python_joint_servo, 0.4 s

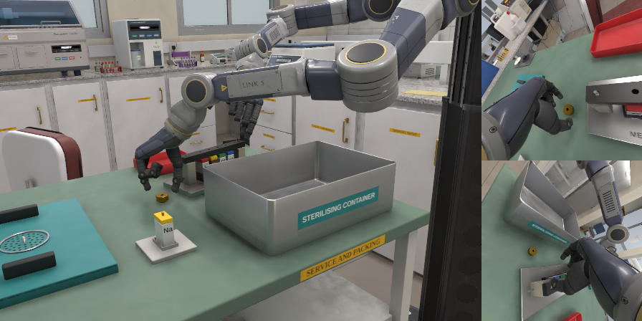R joints 18 82 -104 82 106 -32 -53, 482 96 110, 25 16 -96, -16 98 12, 31, tips 15 15 124, 15 78 125, 6 44 74, -10 41 66, -21 39 60. L joints 40 63 -81 57 58 -46 6, 664 249 36, 0 1 -100, -97 22 0, 31, tips 15 -15 124, 15 -79 125, 6 -44 74, -10 -40 66, -22 -39 60. Torso joints 674. Base. Camera 464 1079 347, 3 -95 -30, -100 -2 -3
right.servo_j([0.312, 1.423, -1.814, 1.424, 1.853, -0.554, -0.926])
right.gripper.move(0.031)
right.move_thumb(0.015, 0.015, 0.124)
right.move_index(0.015, 0.078, 0.125)
right.move_middle(0.006, 0.044, 0.074)
right.move_ring(-0.010, 0.041, 0.066)
right.move_little(-0.021, 0.039, 0.060)
left.servo_j([0.690, 1.094, -1.406, 1.001, 1.011, -0.798, 0.107])
left.gripper.move(0.031)
left.move_thumb(0.015, -0.015, 0.124)
left.move_index(0.015, -0.079, 0.125)
left.move_middle(0.006, -0.044, 0.074)
left.move_ring(-0.010, -0.040, 0.066)
left.move_little(-0.022, -0.039, 0.060)
torso.move(0.674)
base.move(0.000, 0.000, 0.000)

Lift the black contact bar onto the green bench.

right.servo_j([0.294, 1.321, -1.590, 1.198, 2.051, -0.985, -1.640])
right.move_ring(-0.010, 0.041, 0.065)
left.servo_j([0.769, 1.135, -1.470, 1.298, 0.887, -0.857, 0.083])
left.move_middle(0.006, -0.044, 0.073)
torso.move(0.675)
